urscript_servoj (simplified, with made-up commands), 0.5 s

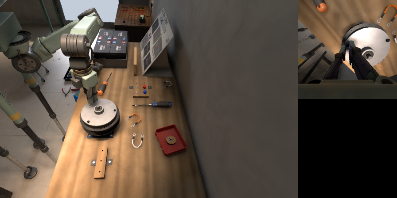R joints -21 111 71 113 63 98 -143, 530 -268 122, 0 0 -100, 71 -71 0, 8. Torso joints 596. Camera 649 -766 636, 18 66 -73, 98 -19 7
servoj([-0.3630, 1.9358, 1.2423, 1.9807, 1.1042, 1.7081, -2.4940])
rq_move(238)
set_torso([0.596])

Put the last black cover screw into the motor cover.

servoj([-0.3499, 1.8447, 1.1851, 1.9982, 1.1561, 1.7917, -1.3306])
rq_move(244)
